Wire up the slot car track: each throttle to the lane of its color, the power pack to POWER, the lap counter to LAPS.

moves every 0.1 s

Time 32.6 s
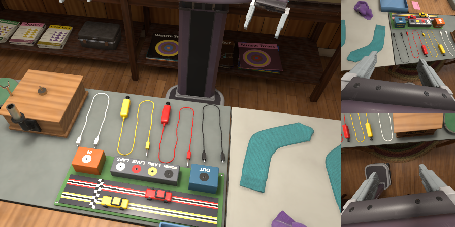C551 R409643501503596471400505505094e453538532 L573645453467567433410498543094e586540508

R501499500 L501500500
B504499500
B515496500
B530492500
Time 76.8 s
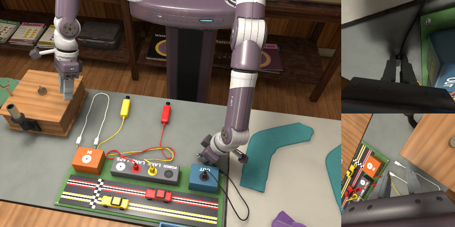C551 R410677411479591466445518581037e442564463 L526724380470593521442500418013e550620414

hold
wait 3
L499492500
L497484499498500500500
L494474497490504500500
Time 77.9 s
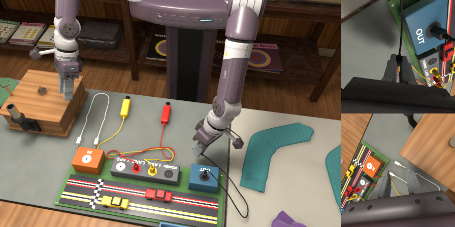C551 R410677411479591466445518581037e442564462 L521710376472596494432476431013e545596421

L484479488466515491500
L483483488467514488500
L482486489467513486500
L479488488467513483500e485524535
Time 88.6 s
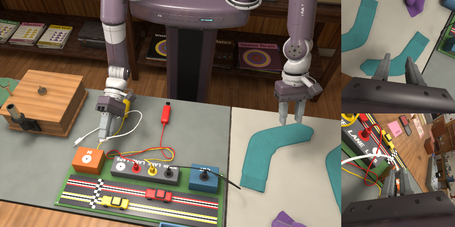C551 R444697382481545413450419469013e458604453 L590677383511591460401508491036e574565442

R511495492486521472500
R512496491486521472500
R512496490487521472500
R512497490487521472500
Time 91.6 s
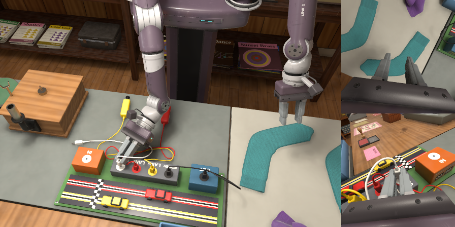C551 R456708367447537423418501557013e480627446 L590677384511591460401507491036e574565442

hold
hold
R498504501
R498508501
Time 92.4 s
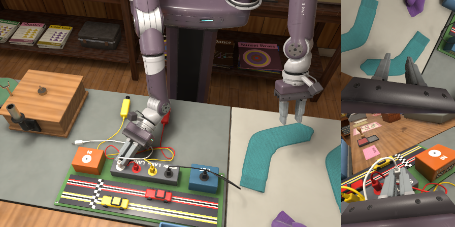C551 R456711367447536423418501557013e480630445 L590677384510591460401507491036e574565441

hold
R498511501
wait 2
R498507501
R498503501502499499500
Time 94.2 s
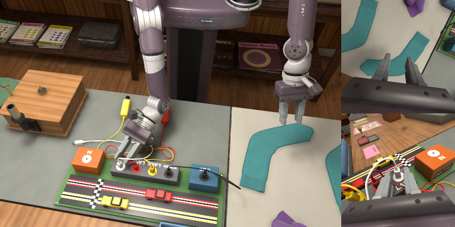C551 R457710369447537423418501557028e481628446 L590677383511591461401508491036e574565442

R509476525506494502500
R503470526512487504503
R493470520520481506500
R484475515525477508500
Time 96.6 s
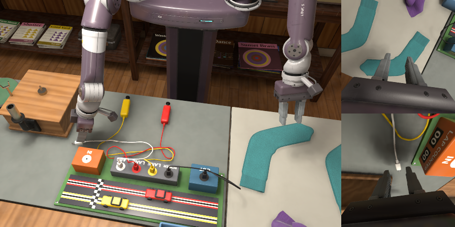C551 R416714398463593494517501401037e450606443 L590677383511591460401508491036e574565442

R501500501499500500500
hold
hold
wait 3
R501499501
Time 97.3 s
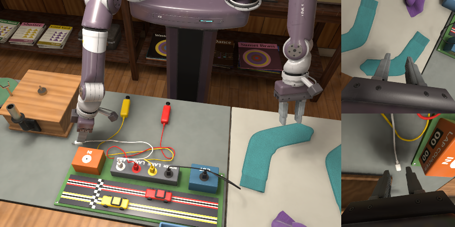C551 R416715398463593494517500401037e450607443 L590677383511591460401508491036e574565442

hold
hold
hold
R498503501
R496509501500501500496
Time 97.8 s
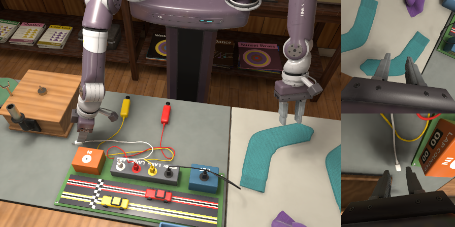C551 R416715398463593494517500401037e450607443 L590677383511591460401508491036e574565442

R495514500
R494517500500501500496
R494516500
R495512500
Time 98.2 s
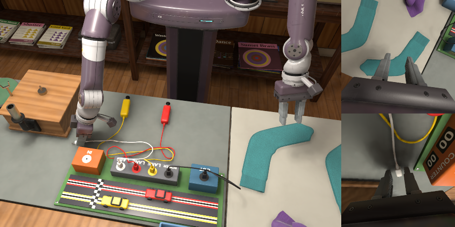C551 R414722397463593495516501401029e449614442 L590677383511591460401508491036e574565442

R497507500
R498503500
hold
hold
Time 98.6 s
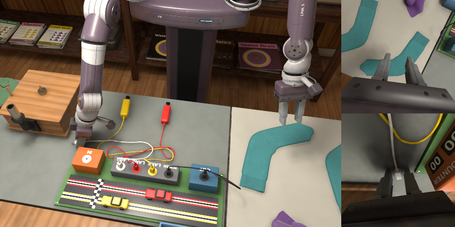C551 R413725397463593495516500401029e448617442 L590677383511591460401508491036e574565442

R500499501499500500471
hold
hold
hold
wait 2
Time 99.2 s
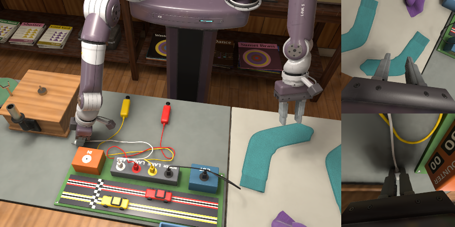C551 R413725397463593494516500401013e448617442 L590677383511591460401508491036e574565442

R501492500
R502484500500501499500
R503477500499508494500
R505473499497517488500
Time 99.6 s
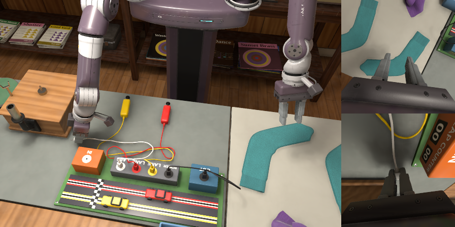C551 R414717396468595495508497400013e447611442 L590677383511591460401508491036e574565442

R506473498495524481500
R507477497493527477500
R508480495490527475500
R508481493488526474500
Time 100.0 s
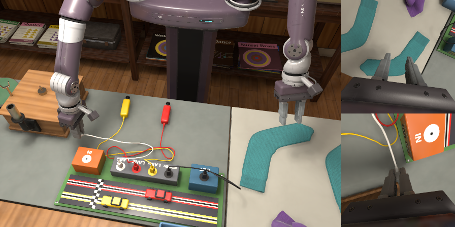C551 R417709395494599492472490404013e440600442 L590677383511591460401508491036e574565442

R508482492485525474500
R509482490483525474500
R509482488481524475500
R509483486479523476500
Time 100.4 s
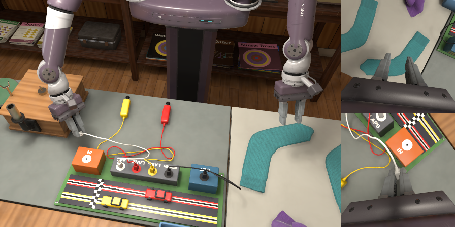C551 R421701389525589461432487428013e433597450 L590677384511591460401508491036e574565442

R509484484477522477500
R509485481476522478500
R510488478476523479500
R510492476475524481500
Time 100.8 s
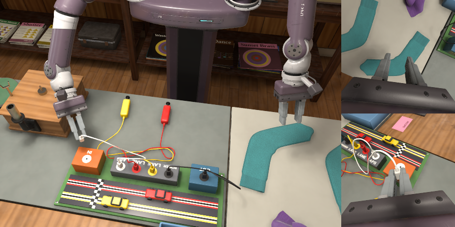C551 R426695380530560426410493458013e433605458 L590677384511591460401508491036e574565442

R508500475477524485500
R506508477481521488500
R505513485489513493500
R502514492
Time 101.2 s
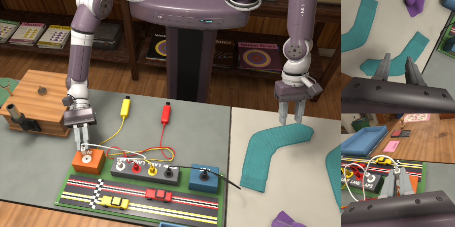C551 R428699372517538409402500481013e439619459 L590677383511591460401508491036e574565442

R501508497
hold
hold
hold
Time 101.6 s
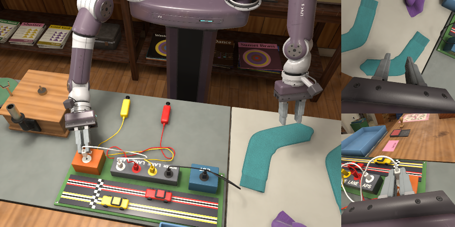C551 R428700371517538409402500482013e439622458 L590677384511591460401508491036e574565442

R500501501
R499502501499500500500
hold
R500500501499500499500
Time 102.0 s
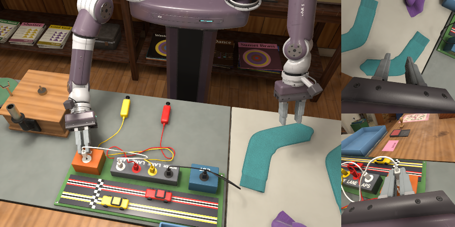C551 R428701371517537409402500482013e439623458 L590677383511591460401508491036e574565442

R500501501
R500503501
R500504501
R500504501
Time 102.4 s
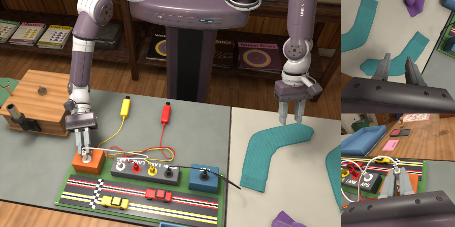C551 R428703371517537409402501482013e439625458 L590677383511591460401508491036e574565442

R501503501
hold
hold
hold
R501504501
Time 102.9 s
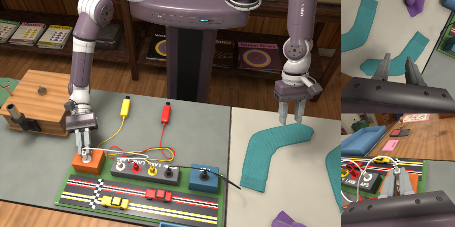C551 R428703371517536408402501482013e439626458 L590677384511591460401508491036e574565442

R501508501501500500500
R500510501502500501500
R500511501
R500513501503500500500
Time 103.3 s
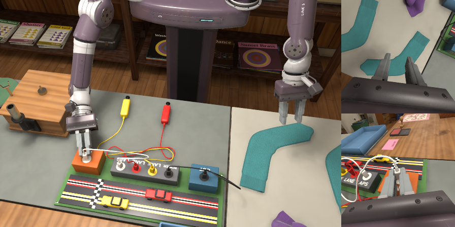C551 R428705371517536408402500481013e438628458 L590677384511591460401507491036e574565441

R500515501
hold
R501511501
hold
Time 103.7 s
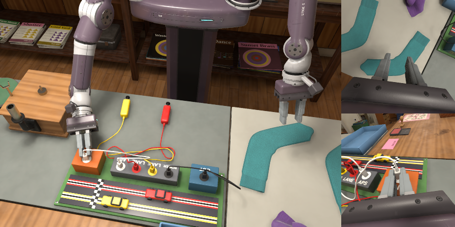C551 R428706371518535408402500481013e438629457 L590677384511591460401507491036e574565441

hold
hold
R500507501
R500503501502501500500
R500500501
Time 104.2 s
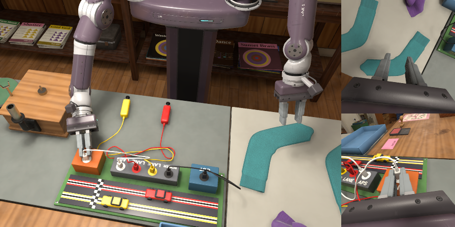C551 R428706371517536408402500482013e438628458 L590677383511591460401508491036e574565442

R501498501
R500497501500500500500
hold
hold
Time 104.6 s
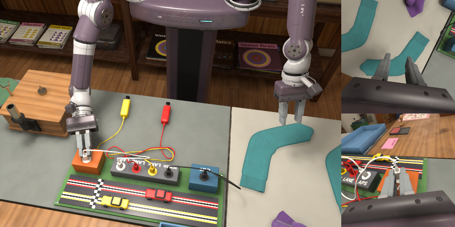C551 R428706371517537409402501482013e439627458 L590677383511591460401508491036e574565442

hold
R500497502500500500515
hold
hold
hold
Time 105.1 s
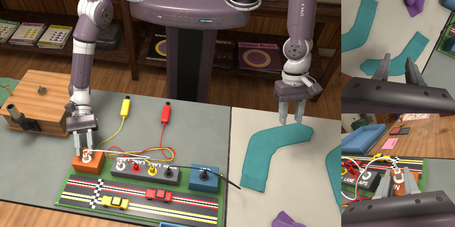C551 R428705371517537409402501482028e439627458 L590677384511591460401508491036e574565442

R500498504
R499496509
R497490519
R495482530
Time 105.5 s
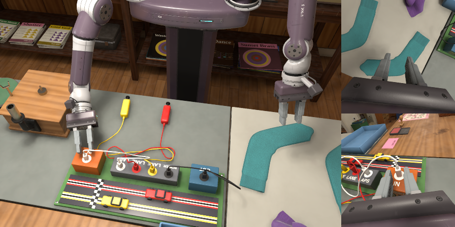C551 R427703375517537409402501482028e438624460 L590677383511591461401508491036e574565442

R494474534504500501508
R495470532510500502500
R496469527515499503517
R497471523517499503500
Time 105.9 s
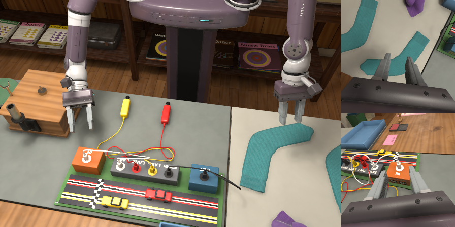C551 R425691388516549414402500482053e438604467 L590677384511591460401508491036e574565442

R497472522518500503517
R497472523518500503500
R496472523517499503517
R495472523515499502500
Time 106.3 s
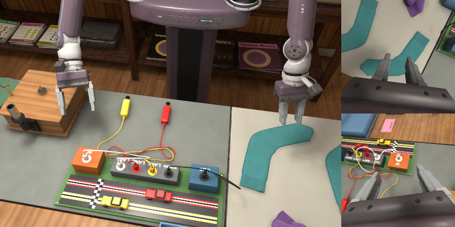C551 R423680398513569429402500482087e441584471 L590677384511591461401508491036e574565442

R496475520512500502507
R498481515508500502500 L500499501
R499489509505500501500
hold
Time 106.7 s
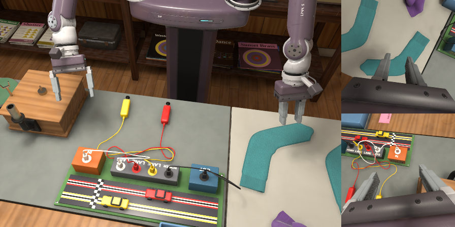C551 R422672404511578438402500482094e442572473 L590677384511591460401508491036e574565442

R500499501
hold
hold
hold
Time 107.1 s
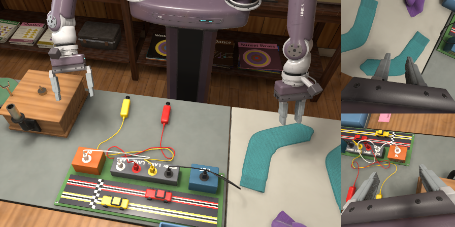C551 R422672404511578439402500482094e442571473 L590677384511591460401508491036e574565442

hold
hold
hold
hold
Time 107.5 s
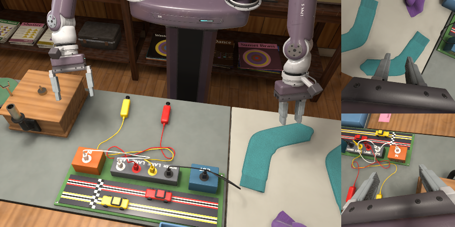C551 R422672404511578439402500482094e442571473 L590677384511591460401508491036e574565442

hold
hold
hold
hold
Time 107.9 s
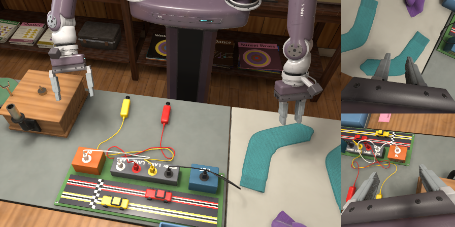C551 R422672404511578439402500482094e442571473 L590677384511591460401508491036e574565442

done
